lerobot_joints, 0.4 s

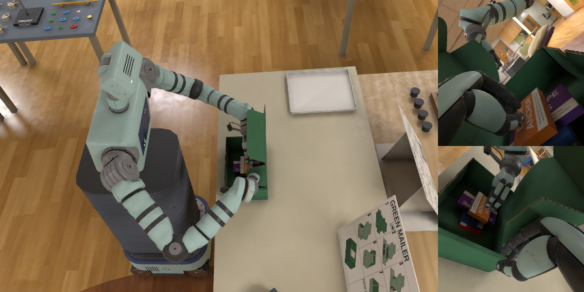R joints 47 53 -33 103 105 -78 -3, 495 -159 134, 2 5 -100, 37 93 5, 7, tips 12 29 104, 18 49 105, 3 48 105. L joints 38 29 -34 89 111 -61 -44, 474 6 68, 6 -50 -86, -9 86 -51, 5, tips 13 -32 102, 17 -50 105, 3 -49 105. Torso joints 239. Base. Camera 549 -963 1519, -11 58 -80, 99 4 -11
{"right_j1.pos": 46.7, "right_j2.pos": 53.2, "right_j3.pos": -33.4, "right_j4.pos": 103.2, "right_j5.pos": 104.7, "right_j6.pos": -78.3, "right_j7.pos": -2.8, "right_grip.pos": 9, "right_thumb_x.pos": 12.5, "right_thumb_y.pos": 28.9, "right_thumb_z.pos": 104.2, "right_index_x.pos": 17.6, "right_index_y.pos": 49.2, "right_index_z.pos": 105.3, "right_middle_x.pos": 3.3, "right_middle_y.pos": 48.0, "right_middle_z.pos": 105.1, "left_j1.pos": 37.9, "left_j2.pos": 29.3, "left_j3.pos": -33.9, "left_j4.pos": 89.2, "left_j5.pos": 111.2, "left_j6.pos": -61.0, "left_j7.pos": -43.9, "left_grip.pos": 6, "left_thumb_x.pos": 13.1, "left_thumb_y.pos": -31.9, "left_thumb_z.pos": 102.3, "left_index_x.pos": 17.5, "left_index_y.pos": -49.9, "left_index_z.pos": 105.5, "left_middle_x.pos": 3.1, "left_middle_y.pos": -49.2, "left_middle_z.pos": 105.4, "t1.pos": 239.3, "forward.pos": 0.0, "left.pos": 0.0, "turn_left.pos": 0.0}

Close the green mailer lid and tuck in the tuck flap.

{"right_j1.pos": 46.2, "right_j2.pos": 53.6, "right_j3.pos": -34.1, "right_j4.pos": 106.8, "right_j5.pos": 98.8, "right_j6.pos": -75.6, "right_j7.pos": 5.6, "right_grip.pos": 10, "right_thumb_x.pos": 12.4, "right_thumb_y.pos": 28.5, "right_thumb_z.pos": 104.5, "right_index_x.pos": 17.7, "right_index_y.pos": 49.8, "right_index_z.pos": 105.5, "right_middle_x.pos": 3.4, "right_middle_y.pos": 49.6, "right_middle_z.pos": 105.7, "left_j1.pos": 37.5, "left_j2.pos": 28.4, "left_j3.pos": -34.1, "left_j4.pos": 87.6, "left_j5.pos": 111.0, "left_j6.pos": -61.1, "left_j7.pos": -45.4, "left_grip.pos": 42, "left_thumb_x.pos": 11.2, "left_thumb_y.pos": -3.1, "left_thumb_z.pos": 105.5, "left_index_x.pos": 17.5, "left_index_y.pos": -50.0, "left_index_z.pos": 104.7, "left_middle_x.pos": 3.2, "left_middle_y.pos": -49.4, "left_middle_z.pos": 105.5, "t1.pos": 238.7, "forward.pos": -0.1, "left.pos": 0.0, "turn_left.pos": 0.0}
